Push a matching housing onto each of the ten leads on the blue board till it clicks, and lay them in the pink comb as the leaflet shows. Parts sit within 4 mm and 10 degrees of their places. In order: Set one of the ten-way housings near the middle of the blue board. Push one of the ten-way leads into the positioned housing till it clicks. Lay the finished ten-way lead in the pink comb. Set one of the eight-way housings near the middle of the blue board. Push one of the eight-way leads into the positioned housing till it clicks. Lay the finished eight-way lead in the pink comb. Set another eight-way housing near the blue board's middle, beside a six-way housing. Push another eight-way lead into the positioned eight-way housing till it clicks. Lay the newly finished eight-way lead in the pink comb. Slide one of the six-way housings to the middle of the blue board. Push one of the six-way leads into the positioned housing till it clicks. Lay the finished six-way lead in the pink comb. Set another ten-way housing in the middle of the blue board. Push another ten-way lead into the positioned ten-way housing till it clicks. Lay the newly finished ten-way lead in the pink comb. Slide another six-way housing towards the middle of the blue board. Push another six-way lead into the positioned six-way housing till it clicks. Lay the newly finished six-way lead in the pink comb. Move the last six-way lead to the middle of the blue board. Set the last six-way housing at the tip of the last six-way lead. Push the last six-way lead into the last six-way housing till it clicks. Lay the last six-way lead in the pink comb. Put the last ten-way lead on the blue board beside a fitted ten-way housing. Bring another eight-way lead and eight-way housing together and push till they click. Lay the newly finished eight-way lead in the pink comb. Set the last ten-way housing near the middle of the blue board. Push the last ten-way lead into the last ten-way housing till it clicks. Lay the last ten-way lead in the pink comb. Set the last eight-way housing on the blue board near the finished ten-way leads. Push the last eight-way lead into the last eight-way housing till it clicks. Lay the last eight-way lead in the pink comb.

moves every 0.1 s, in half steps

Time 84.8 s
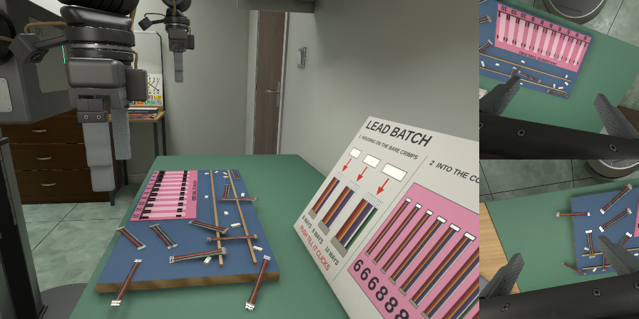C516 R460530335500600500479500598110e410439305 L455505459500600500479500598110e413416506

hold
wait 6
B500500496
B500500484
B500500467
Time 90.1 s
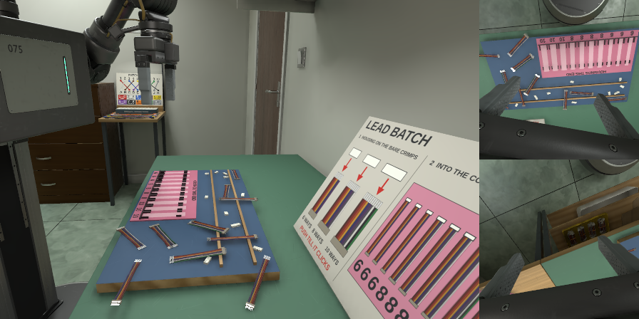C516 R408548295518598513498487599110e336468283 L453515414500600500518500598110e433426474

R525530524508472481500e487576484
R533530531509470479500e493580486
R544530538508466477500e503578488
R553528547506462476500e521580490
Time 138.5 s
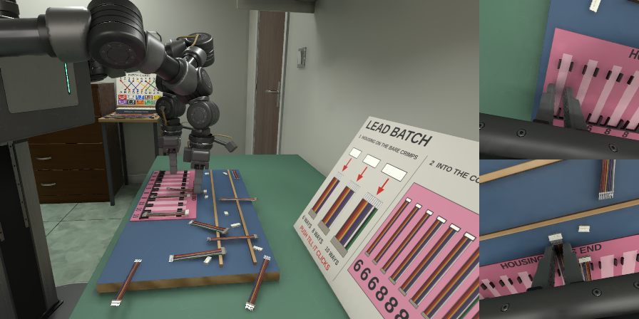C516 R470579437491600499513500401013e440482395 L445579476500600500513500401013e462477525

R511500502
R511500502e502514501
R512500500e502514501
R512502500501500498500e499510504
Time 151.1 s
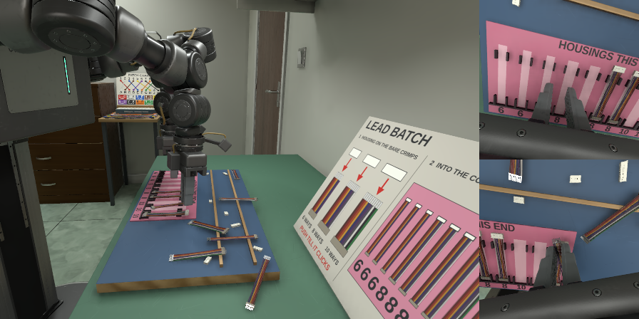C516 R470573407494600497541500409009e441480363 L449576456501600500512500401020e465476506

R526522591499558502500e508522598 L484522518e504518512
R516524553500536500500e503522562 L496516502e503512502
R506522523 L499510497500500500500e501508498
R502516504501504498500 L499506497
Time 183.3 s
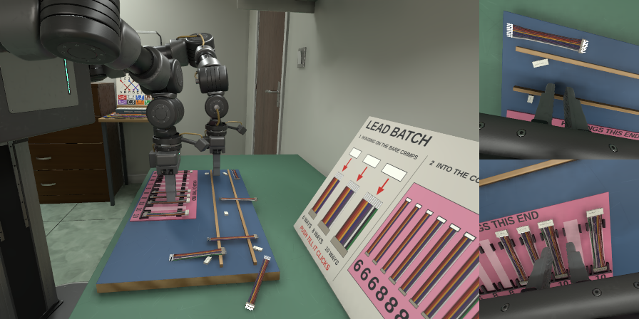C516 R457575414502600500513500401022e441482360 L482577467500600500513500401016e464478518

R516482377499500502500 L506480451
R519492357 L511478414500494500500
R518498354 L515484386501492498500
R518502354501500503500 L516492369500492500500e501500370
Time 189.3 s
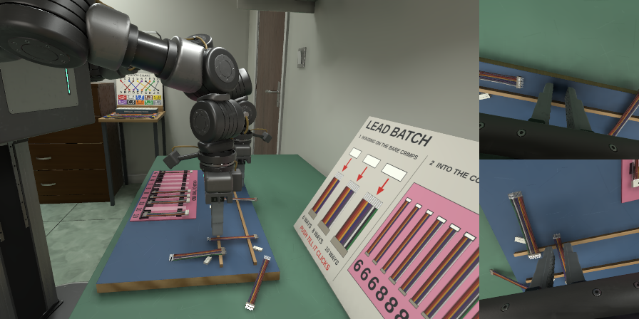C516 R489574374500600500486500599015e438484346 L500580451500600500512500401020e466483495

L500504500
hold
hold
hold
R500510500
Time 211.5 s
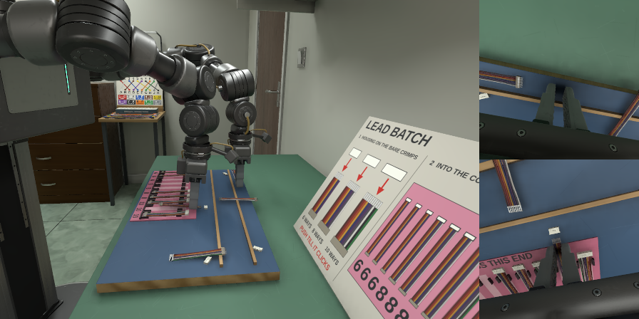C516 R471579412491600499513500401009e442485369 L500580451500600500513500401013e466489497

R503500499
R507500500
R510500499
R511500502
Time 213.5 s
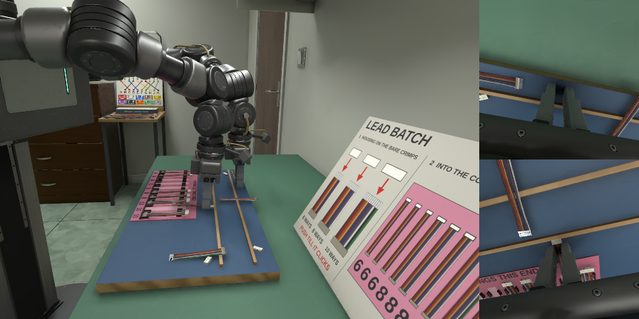C516 R479579412490600499513500401009e443486377 L500580451501600500513500401013e466490497

R525500502 L494530498
R529500502
hold
hold
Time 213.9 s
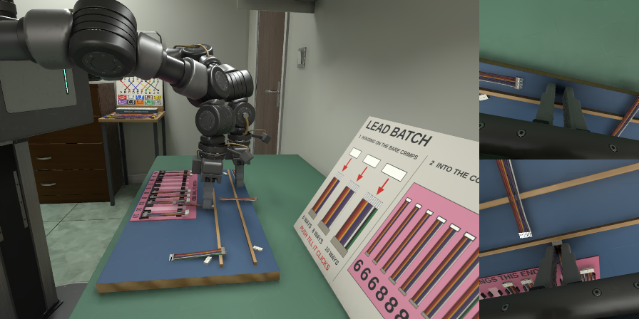C516 R480579413489599498513500401009e443487379 L500580451502600500513500401013e466490497

R521502501 L494526498
R512502500 L496520499
R507502500502500494514 L498514499
R507502500501500496506 L498510499
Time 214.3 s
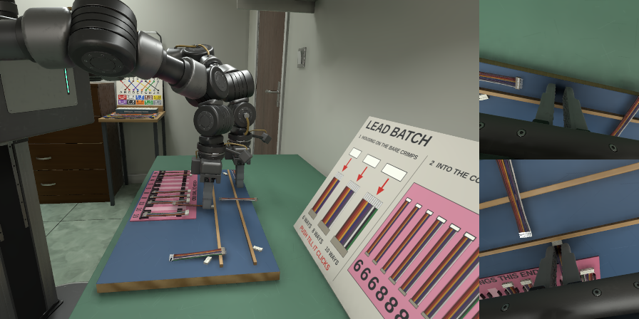C516 R480579413491600499513500401010e443486377 L500580451501600500513500401013e466490497

R507500500 L500498500
L500480500
R494498498502500497500 L497466512e498470513
R476498496503500492500 L494464532
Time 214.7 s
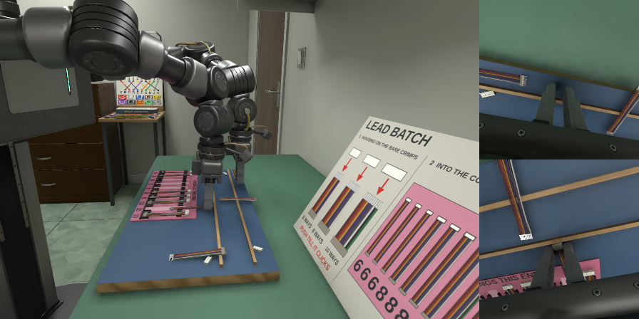C516 R480579412493600499513500401015e443486375 L500576453500600500513500401013e466487498

R461498494502500489500 L490472567
R458498494500500488500 L487480604e491464602
R468500498501500491500 L484488631e484464616
R481502500 L480494640
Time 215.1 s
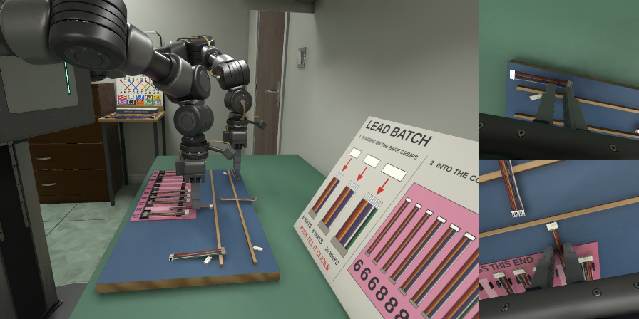C516 R473579411500600500513500401015e442484366 L498573470500600500513500401013e465480516

R493504500500500500485 L480498637
L482500638
L484502621
L489500591
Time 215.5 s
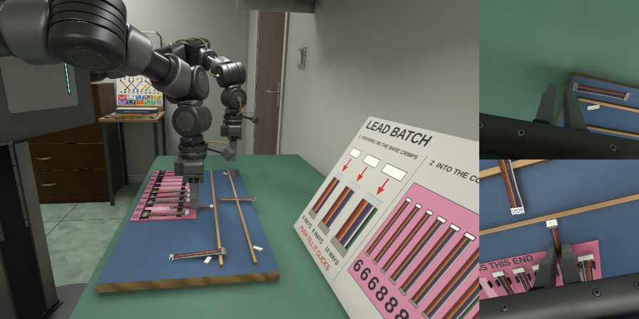C516 R472580412500600500513500401010e442484365 L494573498500600499513499401013e458479539

L494500553
L496500524
R497496498
R492486497
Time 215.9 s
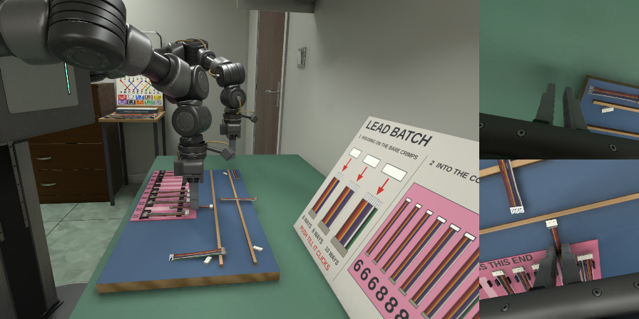C516 R472579411500600500513500401009e442484365 L493573503500600500513500401013e455479545

R486476510
R480470530
R470474564
R458478597501500498500
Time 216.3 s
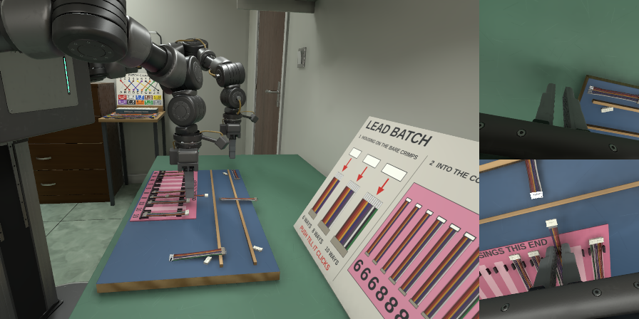C516 R468574417500600500513500401009e442481368 L493573503500600500513500401013e455479544

R450488620e499492593
R446494630
R445500631
R445504629
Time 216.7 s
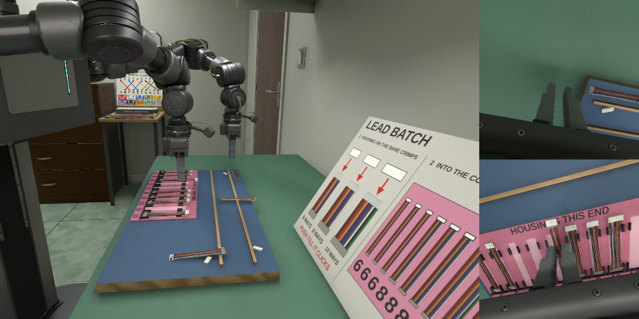C516 R457573445501600500513500401009e441481387 L493573503500600500513500401013e455479545

R452510614501500498500
R464516589e486546572
R478516552e495572537
R490518520e502568511
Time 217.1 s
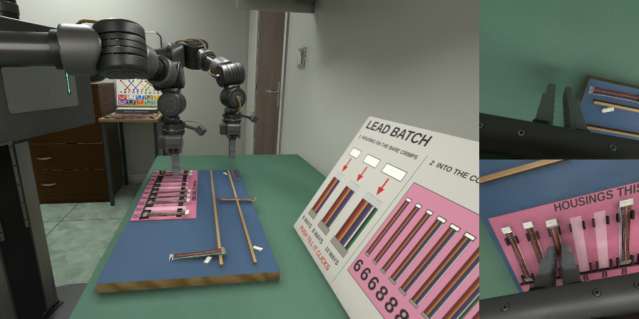C516 R451576460501600500513500401009e438489403 L493573503500600500513500401013e455479544

R499514502e503538502
hold
hold
hold
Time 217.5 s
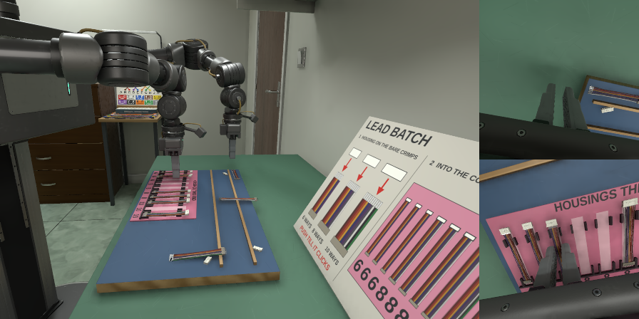C516 R451577460502600500513500401009e438494403 L493573503500600500513500401013e455480544

hold
R503490478e506482480 Le501500498
R506480454e513462454 L501500496
R512476415e516436424 L503500478
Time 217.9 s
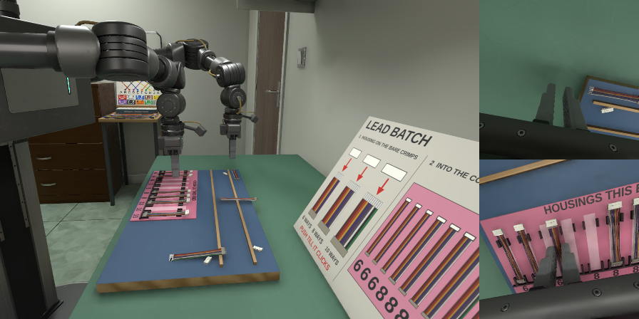C516 R451575455502600501513500401009e440491399 L494573503500600500513500401013e455479544

R514482387e513422403 L506500451e518494462
R515490367e509432387 L511500414
R517494363501500503500e505458382 L517496382
R516500365 L517500363
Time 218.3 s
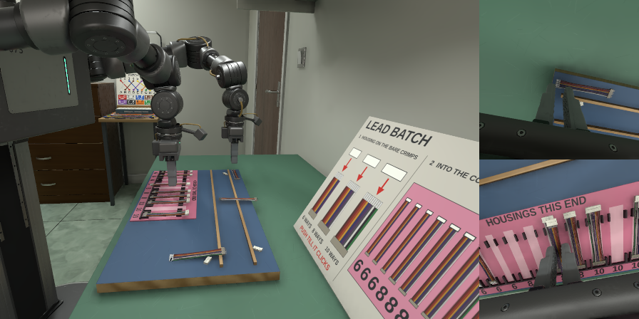C516 R455573430501600501513500401009e442479378 L496573485500600500513500401013e461479532

R516498372 L520500360
R512500398499500502500 L518506362
R511500431 L517510371
R527508465498500503500 L514518394
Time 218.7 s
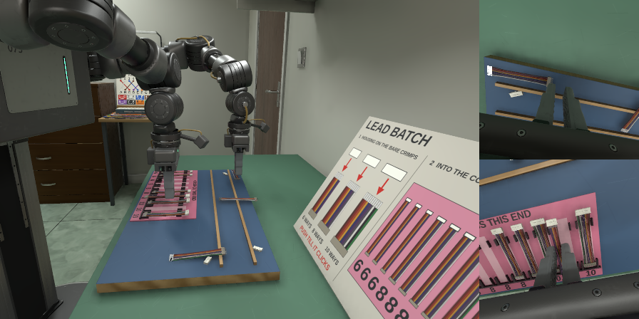C516 R457573411501600501513501401009e440477359 L499574458500600500513500401013e466482507

R544516488 L511524428
R556522503498500503500 L507526464
R553520506 L502524489
R536518504 L500516500
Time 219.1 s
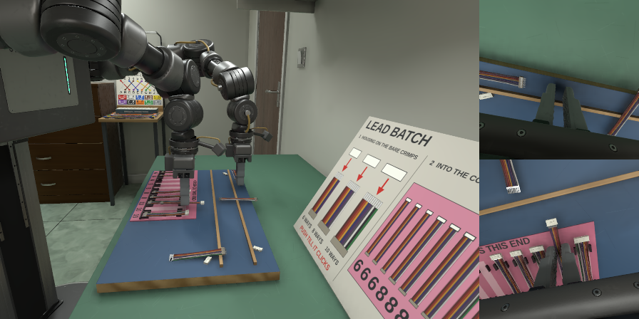C516 R468577411498600499513500401009e441480363 L501579452500600500513500401013e466486497

R514516500500500500500 L500510500
R503512499
R500508500500500500515
R500504500500500500506
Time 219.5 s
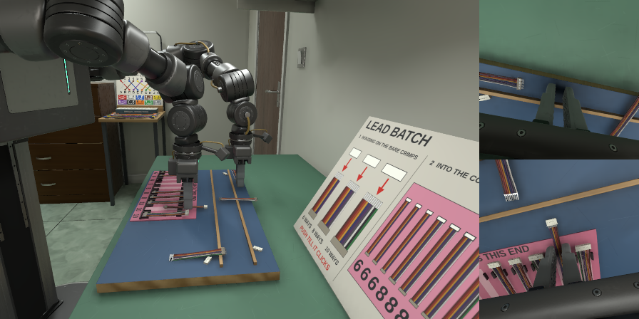C516 R468579411498600500513500401010e442483364 L501580451500600500513500401013e466487497

L499500502
hold
R502498501
R511500502501502498500
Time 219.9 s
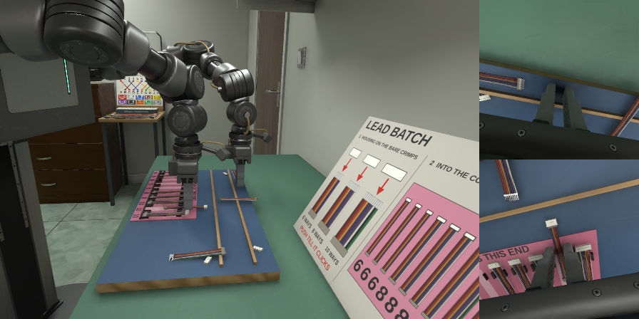C516 R469579411498600500513500401015e442483364 L500580452500600500513500401013e466487497

R521500504
R528500504501500496500
R528500504
R518502502
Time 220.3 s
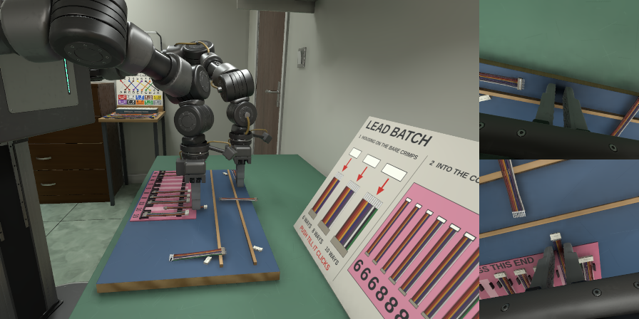C516 R474579412500600500513500401015e442483366 L500580452500600500513500401013e466487497

R507502500500500500485
R500502500
hold
hold
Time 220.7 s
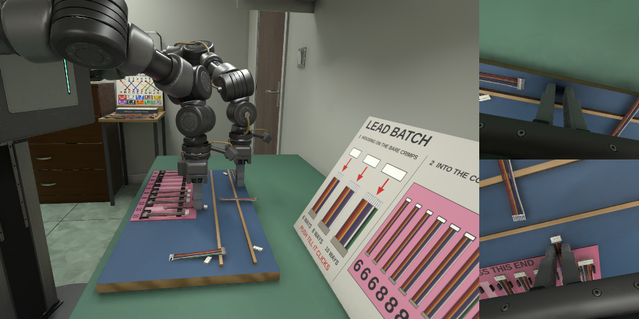C516 R474580412500600500513500401009e442483367 L500580452500600500513500401013e466487497

hold
R499500502500500507500
R499498502498500513500
R500498500498500513500
hold
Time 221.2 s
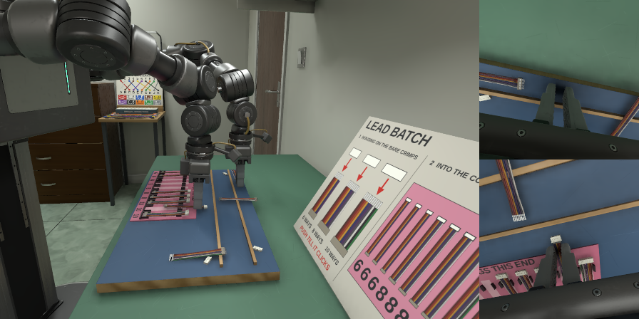C516 R474579412494600499513500401009e442484370 L500580452500600500513500401013e466487497

hold
hold
hold
R504500501 L496500499
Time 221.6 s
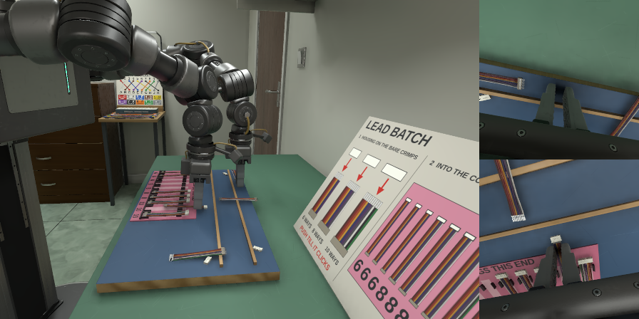C516 R474579412493600499513500401009e442484370 L500580452500600500513500401013e466487497

R509502501 L489500498
R511502502 L487500498
R511500502 L487500498
R509500501 L491502499
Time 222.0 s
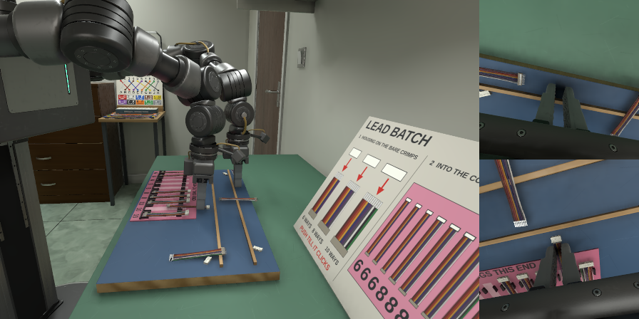C516 R476580412493600499513500401009e442484372 L498580451500600500513500401013e466487498

R510500499 L496504499
R512500500 L498506499
R511498502 L498508499
R511500502 L497508501
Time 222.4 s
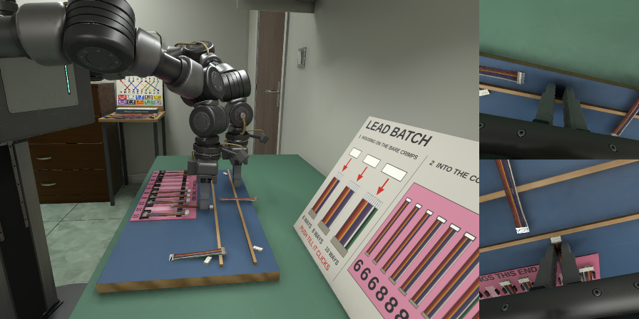C516 R478580412493600499513500401009e443485373 L498580451500600500513500401013e466487498

R511500502 L496512499
R512500500 L494514498
R516500501 L491518499
R521500501 L491520499
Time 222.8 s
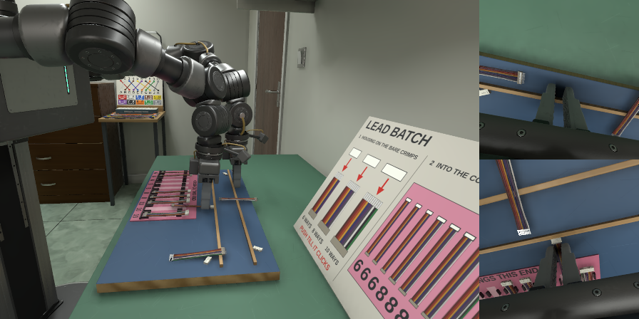C516 R479579412491600499513500401009e443485375 L498580451501600500513500401013e466487498

R521500501 L489524498
R521500501 L487526498
R525500502 L485530497
R528500501
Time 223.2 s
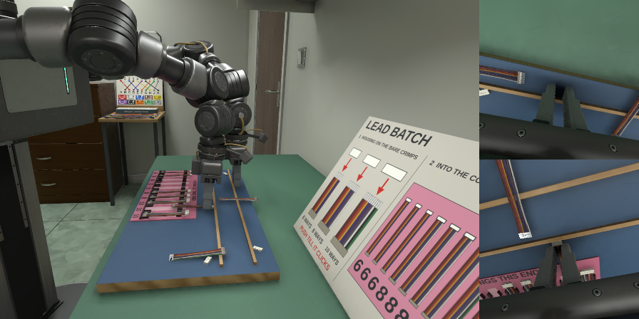C516 R480580412490599499513500401009e443486378 L498580451502600500513500401013e466487498

R531500504 L482530498
hold
R529500502
R519500500 L489524498
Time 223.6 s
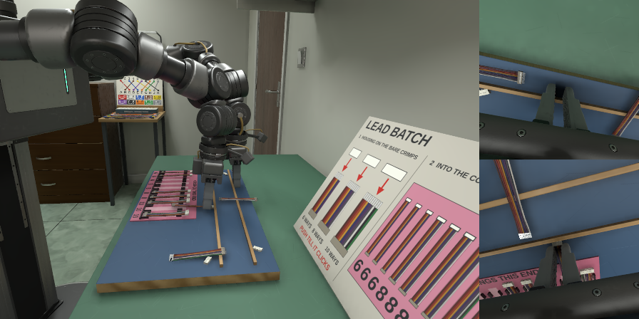C516 R480580412488599498513500401009e442487380 L498580451503600500513500401013e466487498

R507500500502500489515 L496518499
R506500499501500491506 L498512499
L500506500
L502490501
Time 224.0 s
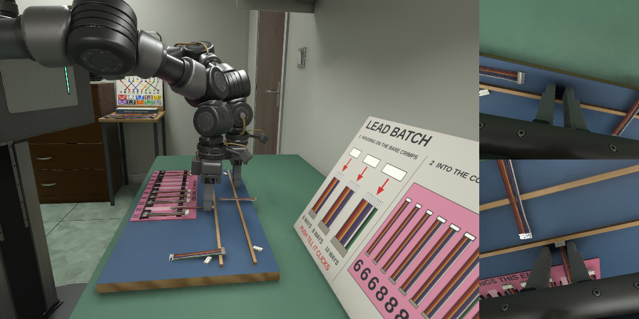C516 R480580413492600499513500401024e443485376 L498580451501600500513500401013e466487498

R502498501 L503476502
R500488500 L504474501
R498480496 L501486498
R501474479
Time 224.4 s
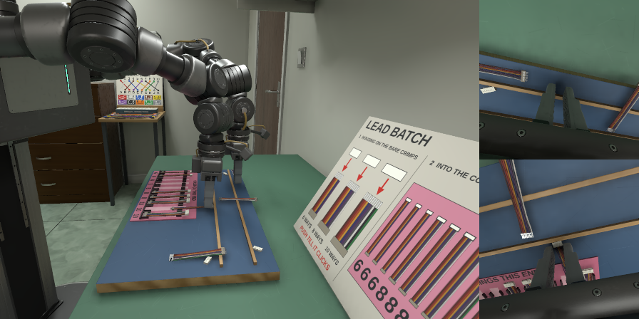C516 R480578412493600499513500401015e442484375 L499577451500600500513500401013e466485498

R507474457 L500500500
R511476421499502497500
R514484394501500496500e489472411 L497498498
R516492377502500494500 L488490482
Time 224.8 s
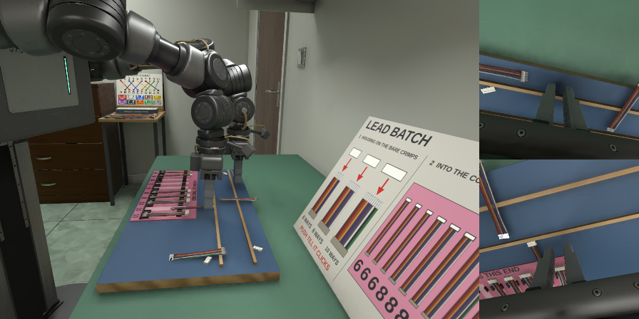C516 R482573399495600499513500401015e441479364 L499577451500600500513500401013e466485498

R515496374502500494500 L475480462e497482479
R514500376502500494500 L455478433e495482456
R515498381 L439484410e493488438
R511500402501500496500 L430492395
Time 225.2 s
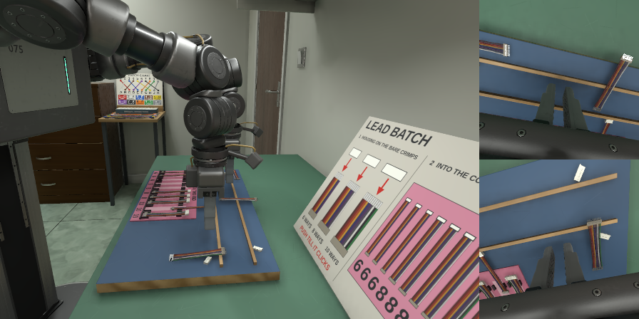C516 R485573375499600500513500401015e437477346 L491573440500600500513500401013e465482491

R510500430 L428498391e484496411
R504500464 L428502394e477488406
L433502401
L445504419
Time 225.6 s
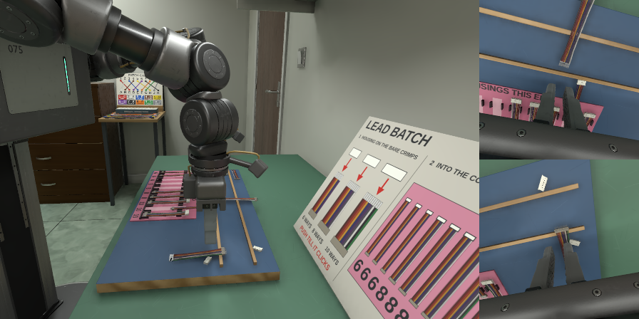C516 R486573365500600500513500401015e435477341 L477573419500600500513500401013e461481474

L461506443
L481506471
L494502491
hold
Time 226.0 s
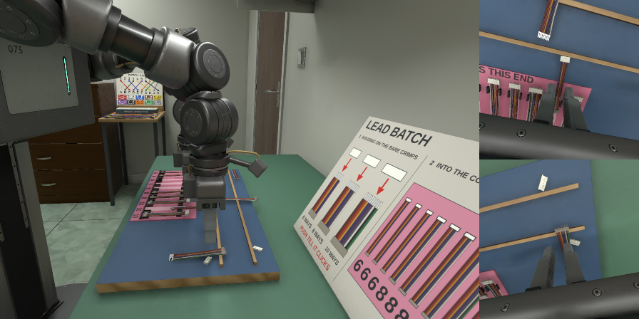C516 R486573365500600500513500401015e435477341 L472574411500600500513500401013e459482467

R500500500
hold
L499506497500496500500
L499518497500490500500
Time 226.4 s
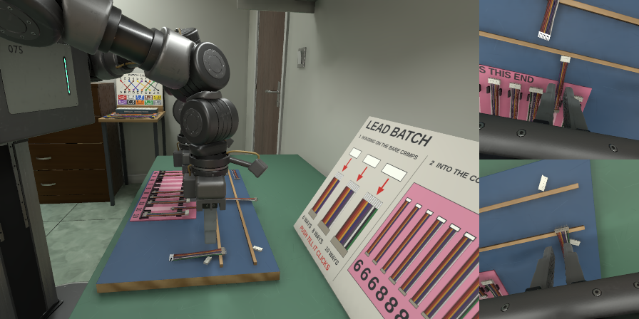C516 R486573365500600500513500401015e435477341 L472574411500600500513500401013e459482467

L499526497500488500500
L501526498500492500500
L500520500
L500512500
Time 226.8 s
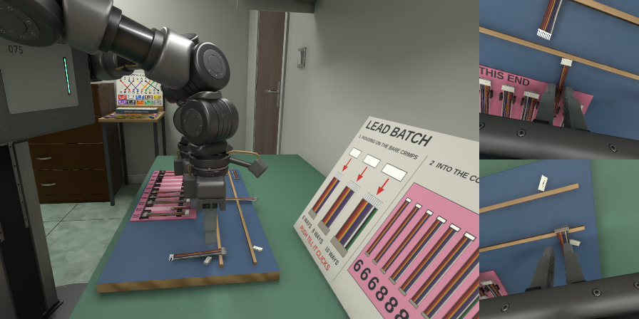C516 R486573365500600500513500401015e435477341 L472579411500600500519500402013e459486466

L500506500
hold
L500502500500500500487
hold
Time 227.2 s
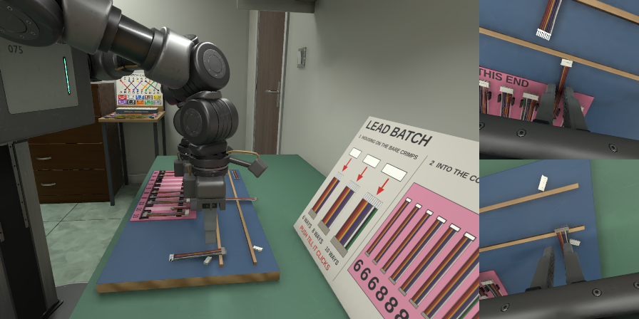C516 R486573365500600500513500401015e435477341 L472580411500600500519500402013e459487466

hold
hold
hold
hold
L500496500
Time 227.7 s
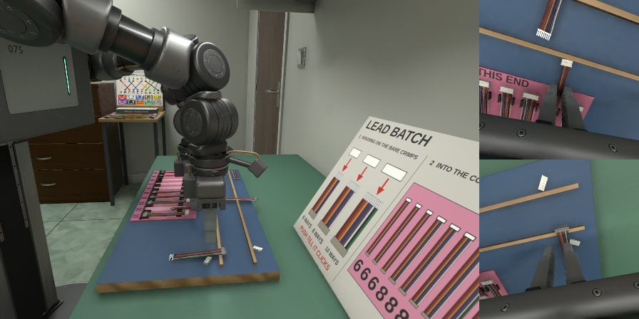C516 R486573365500600500513500401015e435477341 L472580411500600500519500402009e459487466

L500486500
L495476511
L485470531
L472474565500502500500
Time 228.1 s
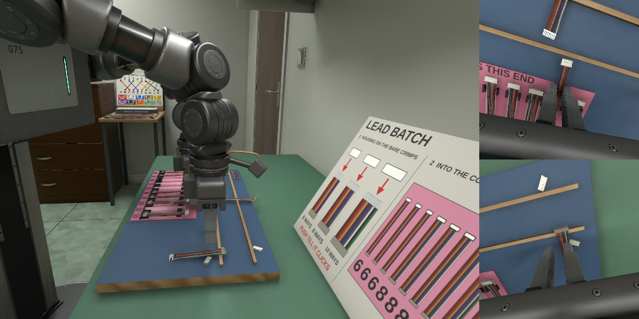C516 R486573365500600500513500401015e435477341 L471576413500600500519500402009e460484469

L457480599501504498500e527474598
L448486624501506498500e522460612
L443492632500506500500e514460614
L440500633e508474613
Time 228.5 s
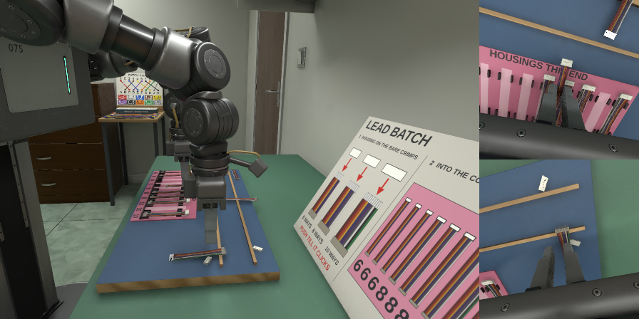C516 R486573365500600500513500401015e436477341 L462573435502600500516499401009e464477490

L441506631502504501500
L449510615502504501500
L461516589502504501500
L476518556
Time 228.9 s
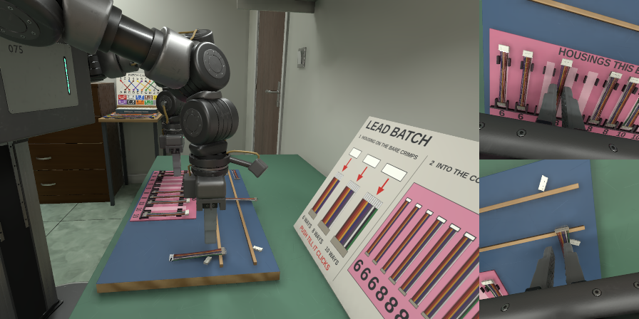C516 R486573365500600500513500401015e435477341 L452575457502600500513499401009e465477509

L490518522
L497514505
hold
hold
